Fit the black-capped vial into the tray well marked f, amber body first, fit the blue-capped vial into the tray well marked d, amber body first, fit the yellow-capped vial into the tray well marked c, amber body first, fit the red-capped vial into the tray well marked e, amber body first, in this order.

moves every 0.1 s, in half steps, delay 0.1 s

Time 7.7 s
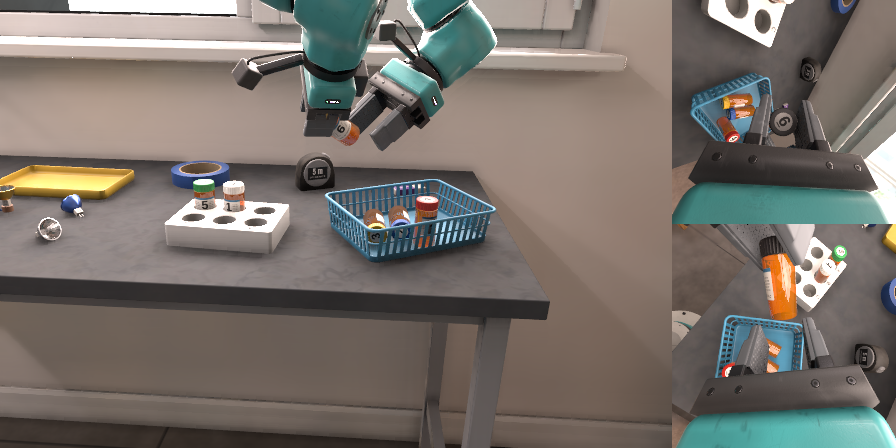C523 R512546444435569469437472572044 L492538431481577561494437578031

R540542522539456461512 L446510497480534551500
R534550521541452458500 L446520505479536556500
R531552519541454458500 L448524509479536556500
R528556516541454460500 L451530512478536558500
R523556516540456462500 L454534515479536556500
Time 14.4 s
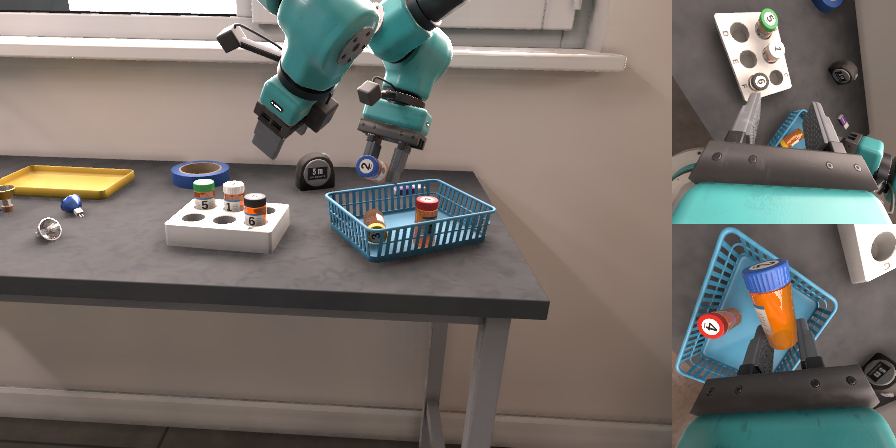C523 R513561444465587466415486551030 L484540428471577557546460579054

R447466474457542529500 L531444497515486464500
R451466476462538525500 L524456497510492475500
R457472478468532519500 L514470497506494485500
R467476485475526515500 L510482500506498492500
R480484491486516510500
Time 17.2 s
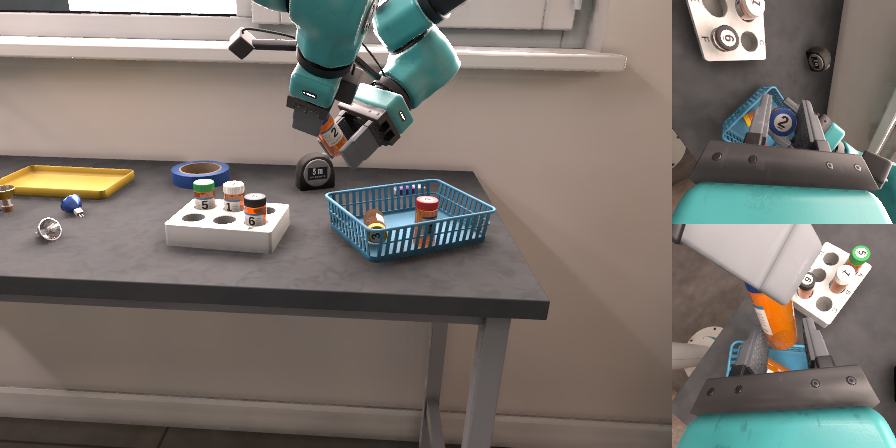C523 R499551437433561457442494581043 L492538433483577561529445578030

R512502508 L493488496
R523504516504500498500 L485480490499500502500
R533508520518492488500 L462480489491502513500
R535514519531482475500 L436490491480502525500
R532516514543474469500 L411510500469498535500
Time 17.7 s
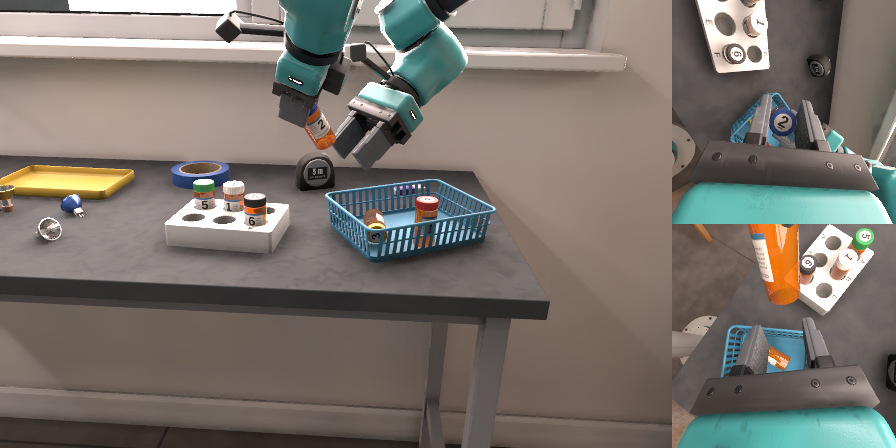C523 R505553440439568460438490578043 L486535431478579558533451580030

R528516509551468464513 L391530508465494541500
R523516506552464463500 L383546512465490541500
R519516503552460463500 L383552515467488538500
R516518501550456466500 L395554516471486531500
R514518500550454469500 L411554514478486526500
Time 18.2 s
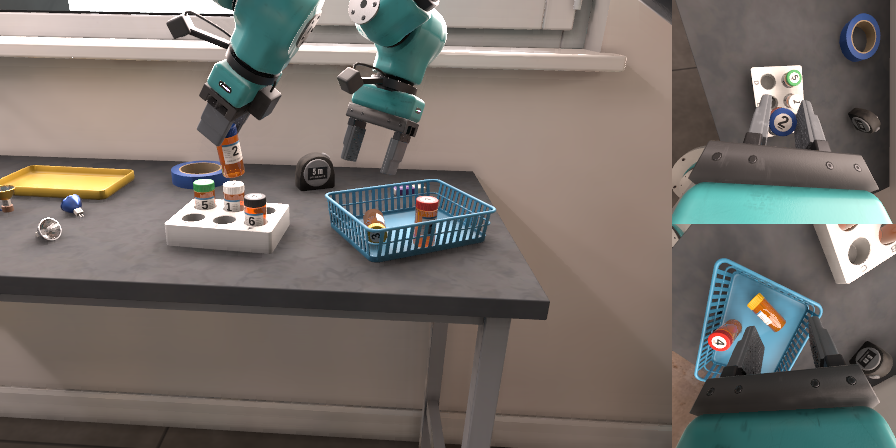C523 R512558442479597488411486542056 L454546434446580527537493593030

R513520499548452472500 L440554510489488517500
R509522497542450473500 L465550505
R508528496531460480500 L485536504499498502500
R506532494519470486500 L496524502
R504530498 L502512501
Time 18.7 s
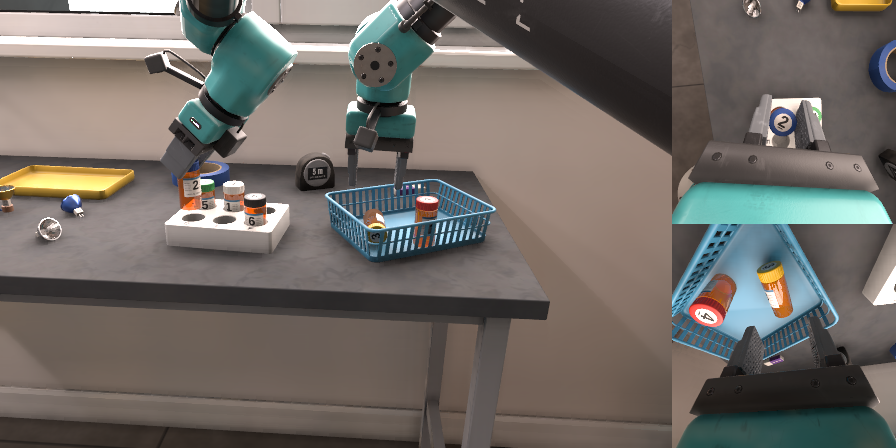C523 R515564442498599515400497504056 L445557436439577520532501595030

R503520499502496497500
R502510501
hold
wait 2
L500502500
L501506503
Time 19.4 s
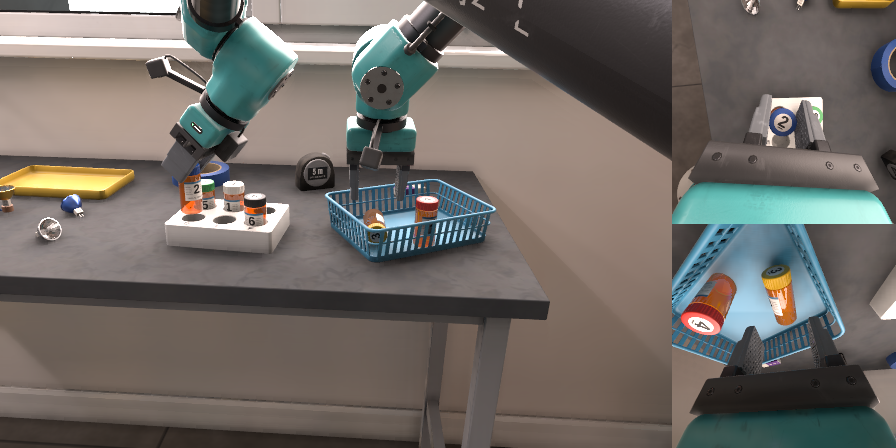C523 R515568442500598517400500500056 L445558436439577520532501595030

L501508503501500498500
L501508503
L499510502
L500512500
L500512500
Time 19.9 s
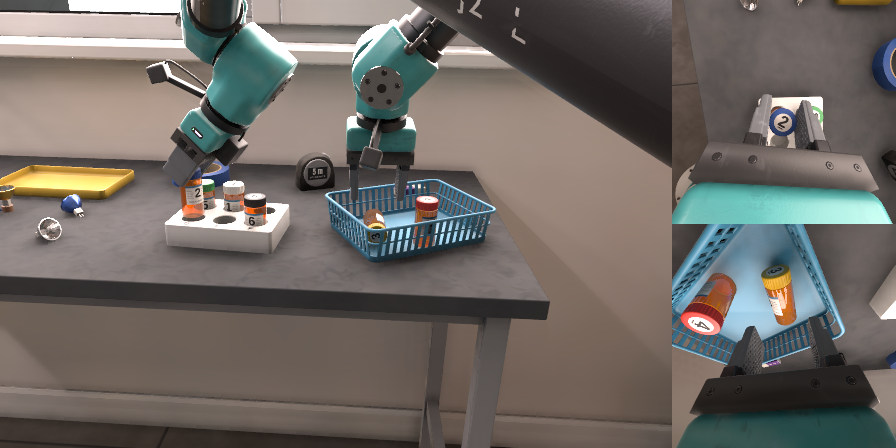C523 R515568442500598517400500500056 L445560437440577520532500595030

L502512501
L500512500
L500510500
L500510500
L500510500
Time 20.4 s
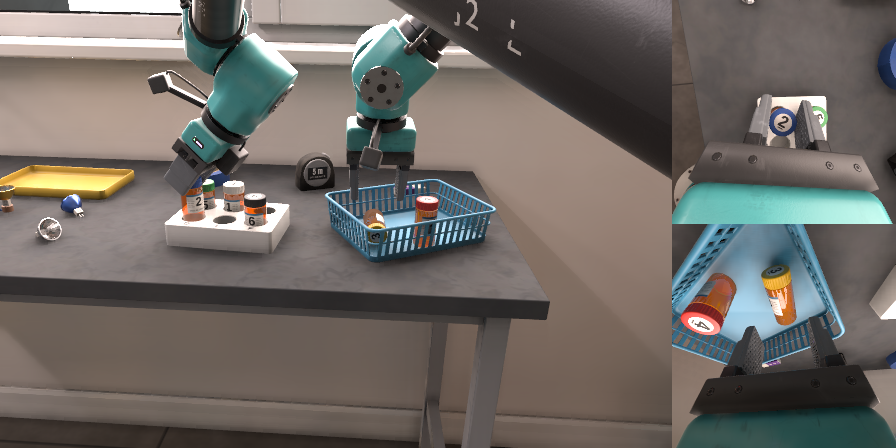C523 R515568442500598517400500500056 L446563437440577520532500595030

L500512500
L500512500
L500512500
L500512500
L500512500
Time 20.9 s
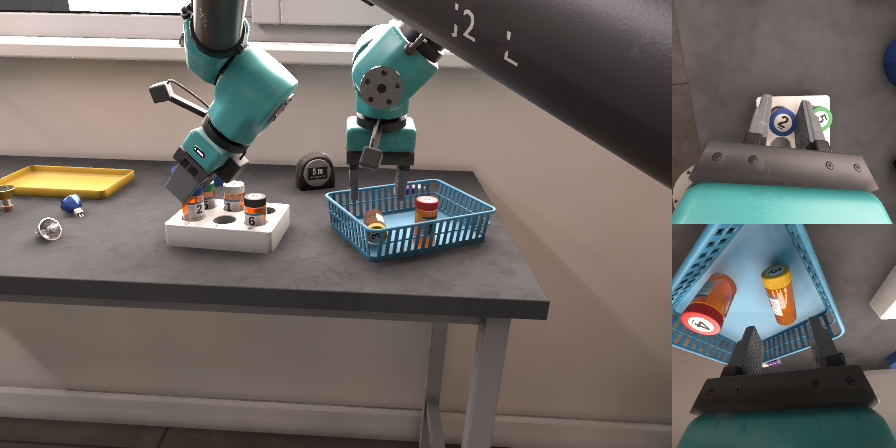C523 R515568442500598517400500500056 L446566437440577520532500595030

L500510500
L500508500
hold
hold
R499516502
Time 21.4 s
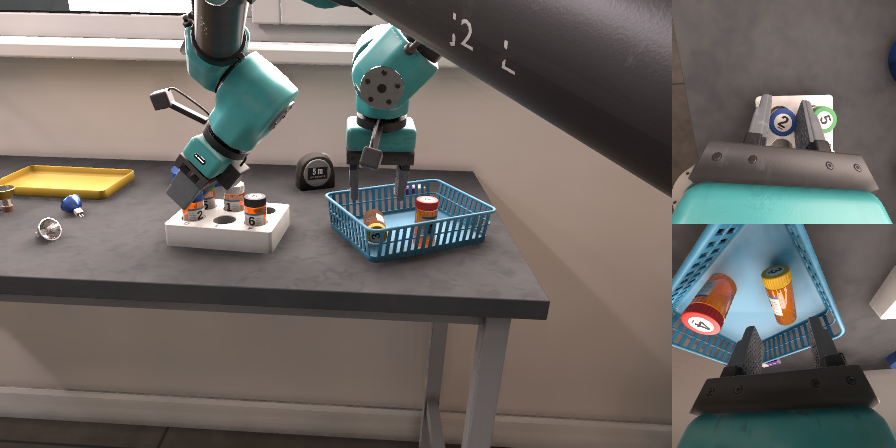C523 R515568442500598517400500500056 L446568437440577520532500595030

R499532504
R498542506
R498540506
R498538506
R501532506
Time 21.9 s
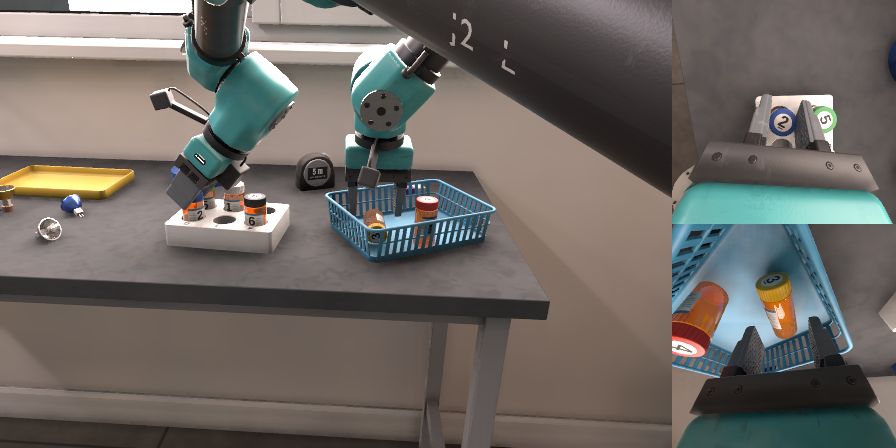C523 R515575443500598517400500500056 L446568437440577520532500595030

R499522504
R501516503500500500464 L500502500500500500510
L500502500502500501506
R500502500
hold
